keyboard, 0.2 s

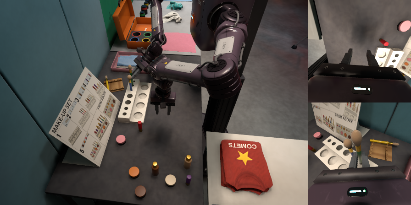R -158 840 975, -69 57 -44, -54 0 84, 12. L 19 801 662, 0 100 0, -99 0 12, 44. Base. Camera 963, -2 74 67, 100 3 0

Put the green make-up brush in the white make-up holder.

R> f6 x3
